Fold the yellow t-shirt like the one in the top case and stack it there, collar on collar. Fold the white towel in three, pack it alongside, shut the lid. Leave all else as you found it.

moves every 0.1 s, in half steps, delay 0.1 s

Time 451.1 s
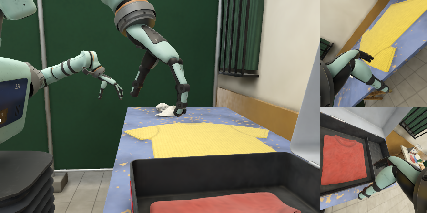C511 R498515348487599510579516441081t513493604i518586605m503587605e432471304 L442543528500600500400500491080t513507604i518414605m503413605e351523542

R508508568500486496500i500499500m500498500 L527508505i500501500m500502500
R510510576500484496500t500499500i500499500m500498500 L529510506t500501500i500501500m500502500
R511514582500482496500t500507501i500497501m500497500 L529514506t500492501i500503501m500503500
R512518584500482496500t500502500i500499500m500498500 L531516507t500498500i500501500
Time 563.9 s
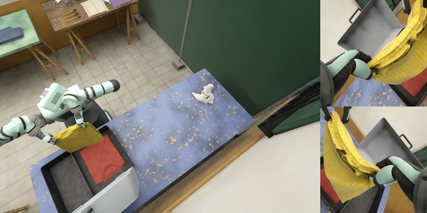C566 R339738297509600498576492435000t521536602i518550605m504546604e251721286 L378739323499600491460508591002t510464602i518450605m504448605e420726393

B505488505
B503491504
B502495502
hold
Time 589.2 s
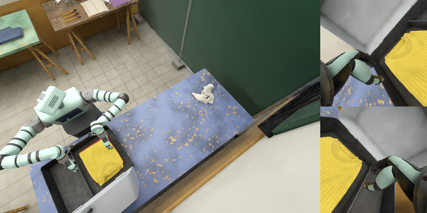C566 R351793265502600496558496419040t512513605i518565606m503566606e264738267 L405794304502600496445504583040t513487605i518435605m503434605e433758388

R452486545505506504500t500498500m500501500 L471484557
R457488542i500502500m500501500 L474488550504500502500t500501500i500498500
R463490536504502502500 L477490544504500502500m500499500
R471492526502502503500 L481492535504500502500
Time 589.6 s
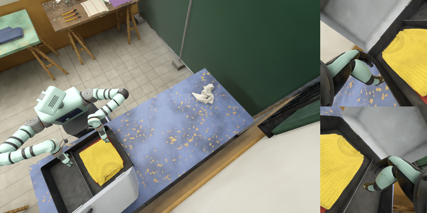C566 R341791274500600498556498417043t512512605i518567606m503567606e258735269 L399791316501600499445502583043t512488605i518433605m503433605e433754394

R485496514501502502500 L490494518
hold
hold
hold
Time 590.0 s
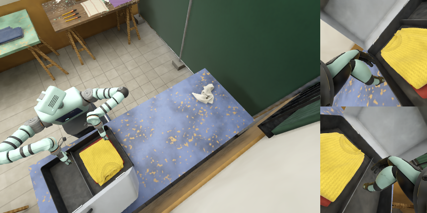C566 R339791275500600499556499417043t512512605i518568606m503567606e257735270 L398791318500600500445500583043t512488605i518432605m503432605e433753395

hold
hold
B500501500
B500505500
B500510500
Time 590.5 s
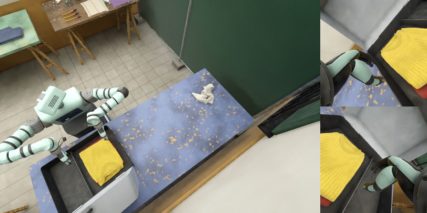C566 R339791276500600499556499417043t512512605i518568606m503567606e258735270 L398791318500600500445500583043t512488605i518432605m503432605e433753396

B500514500
B500518499
B499523499
B499527499
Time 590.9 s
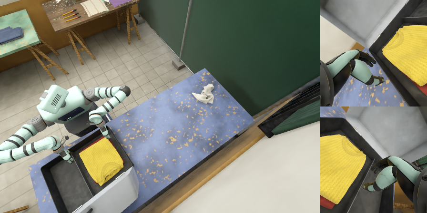C566 R345791280500600499555499417043t512512605i518568606m503567606e264735275 L404791322500600500445500584043t512488605i518432605m503432605e440753401

B499531499
B499535499
B499538499
B499542499
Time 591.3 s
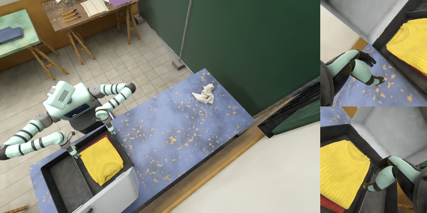C566 R356791288500600499555499417043t512512605i518568606m503567606e275735284 L415791330500600500445500584043t512488605i518432605m503432605e452753409

B499546499
B499549499
B499552499
B499556498
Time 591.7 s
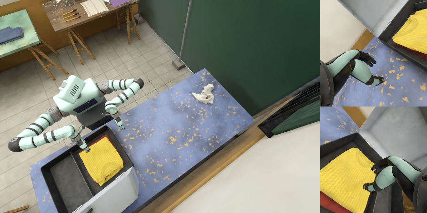C566 R372791301500600499555499416043t512512605i518568606m503567606e292735297 L432791342500600500446500584043t512488605i518432605m503432605e469753422

B499559498
B499560499
B498563499
B498565498
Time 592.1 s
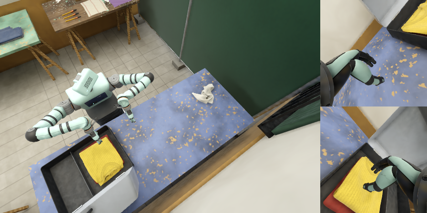C566 R393791316499600499554499416043t512512605i518568606m503567606e313735314 L453791358500600500446500584043t512488605i518432605m503432605e491753437

B499568498
B499569498
B498571498
B498571498
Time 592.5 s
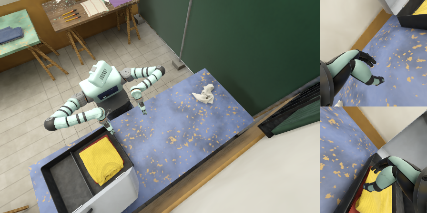C566 R417791334499600499554499416043t512512605i518568606m503567606e337735332 L477791375500600500446500584043t512488605i518432605m503432605e516753455

B499572498
B499573498
B498574498
B498574498
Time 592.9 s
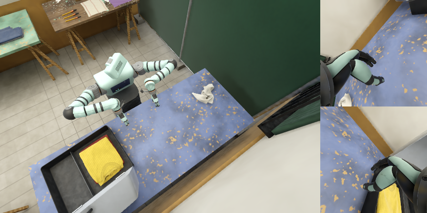C566 R442791353500600499553499415043t512512605i518568606m503567606e363735352 L502791394500600500447500585043t512488605i518432605m503432605e542753473

B498574498
B498574498
B499572498
B499571498
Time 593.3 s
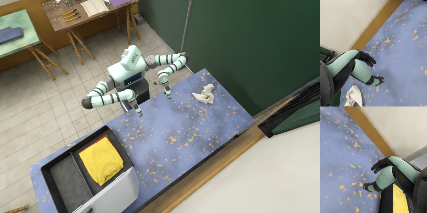C566 R469791372499600499553499415043t512512605i518568606m503567606e389735371 L529791413500600500448500585043t512488605i518432605m503432605e569753491

B498570498
B498569498
B499568498
B499566498
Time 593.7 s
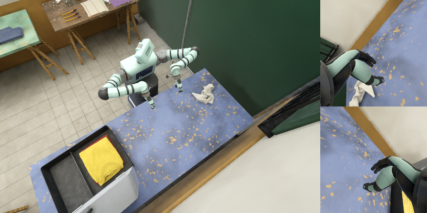C566 R493791390499600499552499415043t512512605i518568606m503567606e414735389 L554791430500600500448500585043t512488605i518432605m503432605e594753508

B498564498
B498561498
B499558499
B499556499
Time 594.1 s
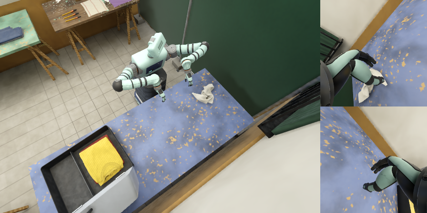C566 R516791406499600499552499414043t512512605i518568606m503567606e436735405 L577791446500600500449500586043t512488605i518432605m503432605e617753523

B499553498
B499550498
B499546499
B499543499
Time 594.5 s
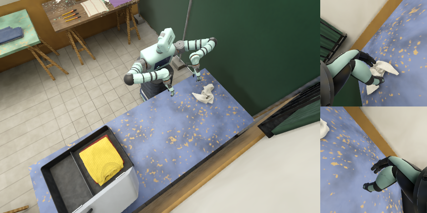C566 R535791419499600499551499414043t512512605i518568606m503567606e453735418 L595791458500600500449500586043t512488605i518432605m503432605e635753535

B499539499
B499535499
B499532499
B499527499
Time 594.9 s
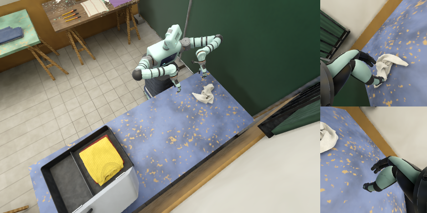C566 R548791429499600499551499414043t512512605i518568606m503567606e466735428 L609791468500600500449500586043t512488605i518432605m503432605e648753544

B500523500
B500519500
B500515499
B500510499
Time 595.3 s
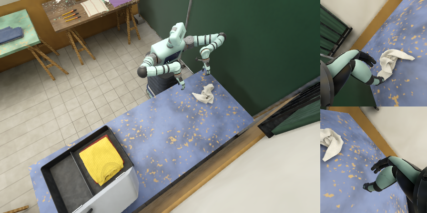C566 R556791434499600499551499414043t512512605i518568606m503567606e473735433 L617791473500600500449500586043t512488605i518432605m503432605e656753549

B499506500
hold
hold
B500501500
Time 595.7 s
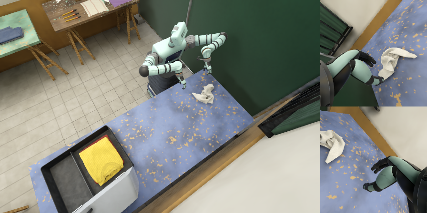C566 R558791435499600499551499414043t512512605i518568606m503567606e475735434 L619791474500600500449500586043t512488605i518432605m503432605e657753550

B500503500
B500503500
B500504500
B500505500
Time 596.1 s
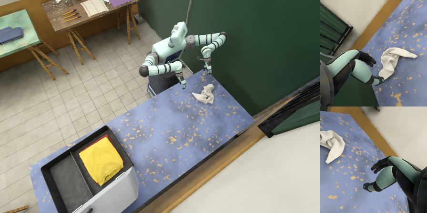C566 R558791436499600499551499414043t512512605i518568606m503567606e476735434 L620791475500600500449500586043t512488605i518432605m503432605e658753551

B500506499
B500507499
B500507500
B500508500
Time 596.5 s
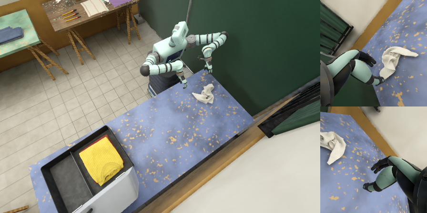C566 R560791437499600499551499414043t512512605i518568606m503567606e478735436 L622791476500600500450500586043t512488605i518432605m503432605e661753552

B500509500
B500509500
B500509500
B500510500
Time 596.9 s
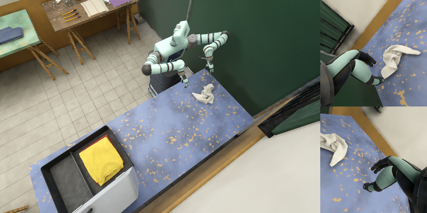C566 R564791439499600499551499414043t512512605i518568606m503567606e481735438 L625791478500600500450500586043t512488605i518432605m503432605e664753554

B500510499
B499510499
B499510500
B500511500
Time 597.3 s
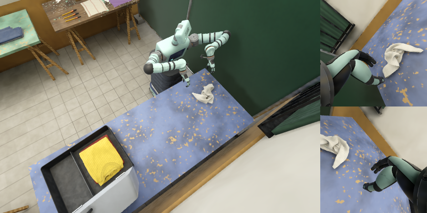C566 R567791442499600499551499414043t512512605i518568606m503567606e485735441 L628791481500600500450500586043t512488605i518432605m503432605e668753557

B500511500
B500510500
B500510500
B500510499
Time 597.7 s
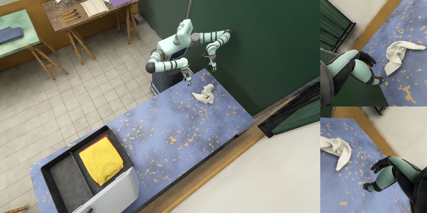C566 R571791444499600499551499414043t512512605i518568606m503567606e489735443 L633791483500600500450500586043t512488605i518432605m503432605e672753559

B500510499
B499509500
B499509500
B500508500
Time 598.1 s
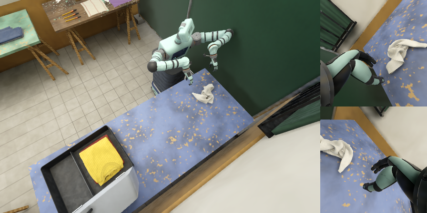C566 R575791447499600499551499414043t512512605i518568606m503567606e492735446 L636791486500600500450500586043t512488605i518432605m503432605e675753562

B500507500
B500507500
B500506500
B500505500
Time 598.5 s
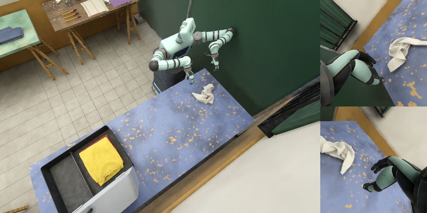C566 R577791449499600499551499414043t512512605i518568606m503567606e495735448 L638791487500600500450500586043t512488605i518432605m503432605e677753563

B500505500
B500504500
B500503500
hold
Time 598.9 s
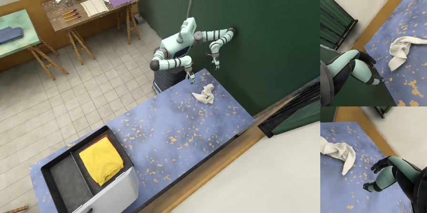C566 R579791450499600499551499414043t512512605i518568606m503567606e496735449 L640791488500600500450500586043t512488605i518432605m503432605e679753564

hold
hold
hold
hold
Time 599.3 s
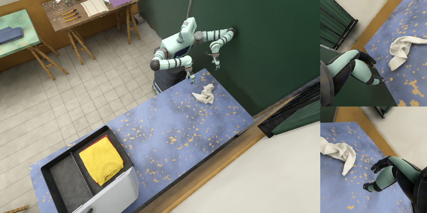C566 R579791450499600499551499414043t512512605i518568606m503567606e496735449 L640791488500600500450500586043t512488605i518432605m503432605e679753564

hold
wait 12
R507508500500498500500 L498500485
R515520498499494498500i500499500 L497502467500502500500i500501500m500501500
R520528495499492498500 L498506457500504500500
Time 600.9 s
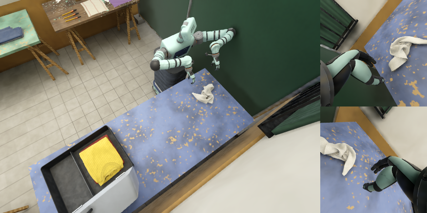C566 R580792450499600499552499414043t512512605i518568606m503567606e498736448 L640791486500600500450500587043t512488605i518432605m503432605e679754560

R522532494499490498500t500501500m500499500 L496508451500504500500t500499500m500500501
R525536495497490499500i500499500 L496508446500504500500m500501500
R525540495497490499500 L498508441
R525546495498488497500i500499500m500499500 L498512438497504499500i500501500
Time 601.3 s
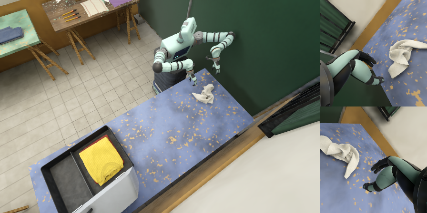C566 R586801448500600498558498418042t512512605i518567606m503567606e504740445 L640794474500600501453499588042t512488605i518433605m503433605e677757550

R525550495498486497500 L498516434497506499500i500500501
R525552495499486498500t501506499i500496499m500498499 L498518429500506500500t500495500i500503500m500502500
R523554496499486498500t500502500i500498500m500498500 L500522426500504500500t500498500i500502500
R519556496498488497500t500507499i500495499m500497499 L500526426497504499500t501493499i500505499m500503500
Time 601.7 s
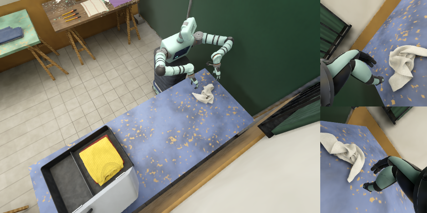C566 R592813447501600497566497425037t513515604i518564605m503565605e509747441 L640798459500600502456498590038t513486605i518435606m503435605e673763538

R515556498498488497500t500499500i500501500m500501500 L501528427497506499500t500499500i500501500m500500501
R512552500498488497500t500499500i500501500m500499500 L502530429497506499500t500501500m500500501
R509548499498488497500i500501501 L502534429497506499500m500501500
R508546498499490498500 L502538433497506499500m500501499
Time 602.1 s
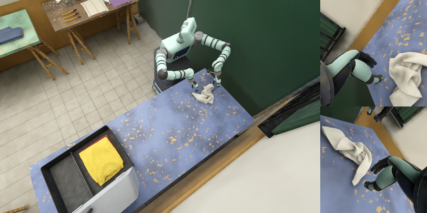C566 R595825446503600495573494431035t513516604i518564605m503564605e512756438 L641805442499600502459498591035t513484604i518437605m503436606e667770527

R506542499497490499500m500501500 L504542437497504499500i500501500
R504534502497492499500m500499500 L505546441497504499500
R501526502499494498500m500499500 L504546449497506499500t500499500
R501514502m500499500 L505548457m500501500
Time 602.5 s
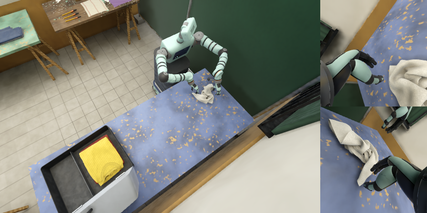C566 R597834445504600494577493437035t513515604i518563606m503563605e513762437 L642815428499600502463498593035t513485604i518437605m503437605e659777518

R499502503 L505548465497504499500m500499500
R499498503500498500500 L504546475497504499500t500495500i500504500m500501500
L503544482497504499500t500500501i500501500m500499500
L503540489t500496499i500503499m500502500
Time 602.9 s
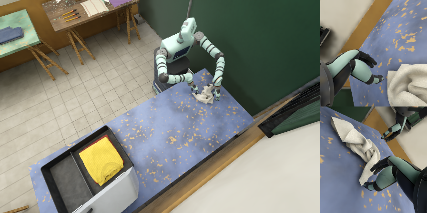C566 R597836445505600495578493438035t513515604i518563606m503563605e513762437 L643827420499600502466498594031t513482604i518439605m503437605e653784514

L500534496500502500500t500501500i500499500m500501500
L498520501
L499504503
Li500499500
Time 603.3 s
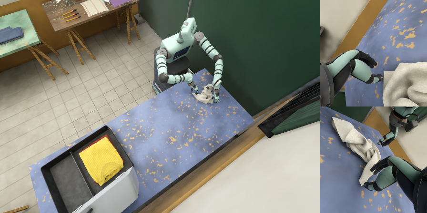C566 R597836445505600495578493438035t513515604i518563606m503563605e513762437 L643833418499600502467498595031t513482605i518439605m503438605e652787513

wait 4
R501498502 L502496503
hold
hold
hold
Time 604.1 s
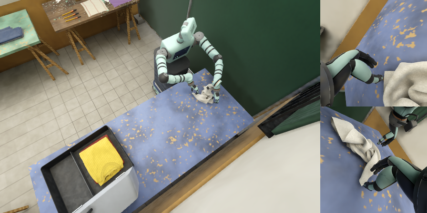C566 R597836445505600495578493438035t513515604i518563606m503563605e514762437 L644833418499600502467498595032t513483605i518438605m503438605e652787513

R499504503 L498506504
R500510504 L498516504
R500516504499500498500 L499522503
R499518503 L501524502
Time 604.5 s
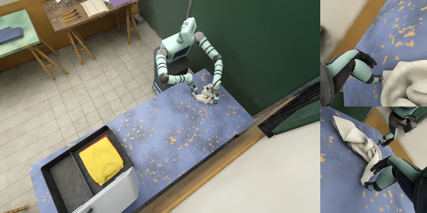C566 R597839445505600494578492438035t513515604i518563606m503563605e514764437 L644837418499600502467498595032t513483605i518438605m503438605e651789513

R498518504 L498526501500500500500
R499518503499500498500 L497526502
R500516504 L499524503503500501500
R500512504 L499518503
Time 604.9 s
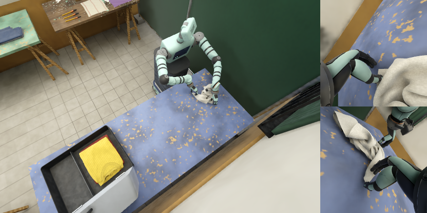C566 R597843446506600494578492438035t513515604i518563606m503563605e515768436 L644843418499600503467497594032t513483605i518438605m503438605e649792512

R499506503
hold
hold
Ri500499499
L499498503
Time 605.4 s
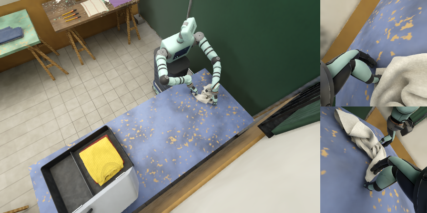C566 R597844446506600494578491438035t513515604i518563606m503563605e515768436 L643845418499600503467496594032t513483605i518438605m503438605e649792512

R501500502 L499500503
R501502502 L500502504
R499502503 L500502504
R499504503 L499504503
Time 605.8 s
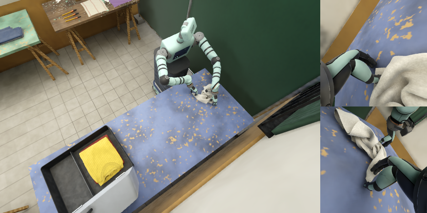C566 R597845446506600494578491438035t513515604i518563605m503562605e515769436 L644845418499600503467496594032t513483605i518438605m503438605e649793512

R500504500 L498506504
hold
R499504498i500500501m500501501
Lt501502500
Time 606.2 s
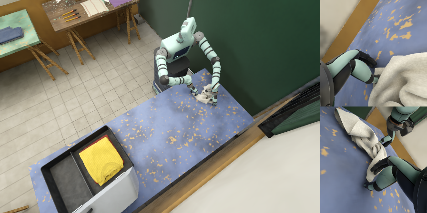C566 R597845445507600494578491438034t513515604i518562605m504562605e515769436 L643846418499600503467496594031t512482604i518438605m503438605e648793512

Rt500501501
Rt500501500 Lt501503500
Rt500501500
Rm500502501
Rt500503500i500498500m500499500e534452510 Lt501500501i500502500m500502500
Rt500510498i500493498m500497499 Lt501497500i500503500m500501500
R500504500499502503500t501520495i500486497m500493498 L502504503t502484497i500511498m500505499
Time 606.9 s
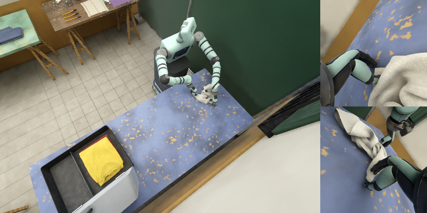C566 R597845445507600493578491438032t513517604i518562605m504562605e519763437 L643846418499600503467497594031t512482604i518439605m503439605e648793512

Rt502523493i499483496m500492498 Lt503471490i499519494m500509497
Rt501513496i499488497 Lt503471489i499518494m500510497
Rt500502500i500495499m500497500 Lt499513503i500491502m500497501
Rt500498502i500498500m500499501 Lt499523506i501486504
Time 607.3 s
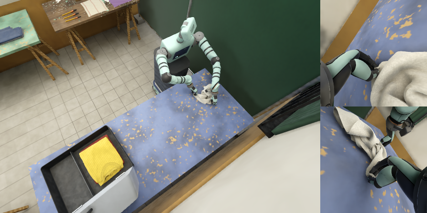C566 R598845445506600493578491438007t514534601i517552603m504554603e520763437 L643846418499600504467496594000t513463599i517452602m503447602e648793512

R497502502t499496502 Lt499526505i501485503
Ri500499501m500500501 Lt500519503i501492502m500500501
Rt499496501i500501501m500501501 Li501496501
Rt500494501i500503501m500502501 Li501498501
